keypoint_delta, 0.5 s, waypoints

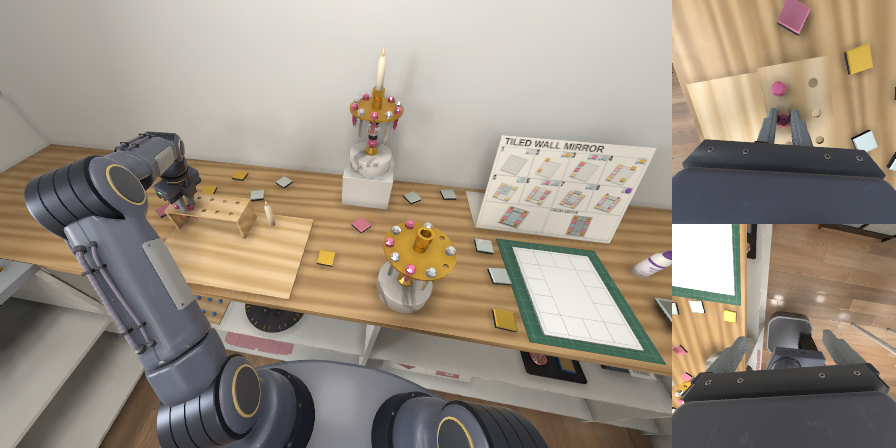R 499 311 -1, 0 100 0, 7 0 -100, 110. L -465 537 546, -23 97 11, 42 0 91, 19. Base. Head 8 49. Camera 1504, 0 75 66, 100 0 0

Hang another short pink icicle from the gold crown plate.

R501500500499500499500500499 L520430490498500496502500504 B500500501
